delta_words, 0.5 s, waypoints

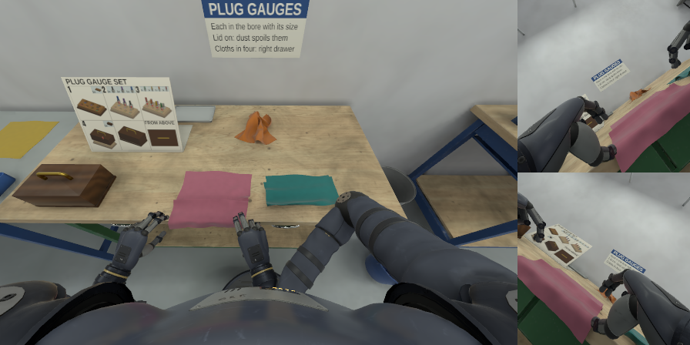R -55 544 178, -27 63 73, -22 -78 59, 46, tips 15 16 124, 24 78 125, 7 78 125, -10 41 66, -22 39 59. L -304 542 180, 23 63 74, -18 78 -60, 47, tips 15 -16 124, 23 -77 125, 6 -78 126, -10 -40 66, -21 -39 59. Base. Head 0 54. Camera 1493, 0 81 58, 100 0 0

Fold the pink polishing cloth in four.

R left 1 down 44 tipaway 8 tipleft 3 open 1t500500500i500500500m500500500r500500499l500500500 L right 1 down 45 near 1 tipaway 8 tipright 2 open 1t500500500i500500500m500500500l500500500 B500500500
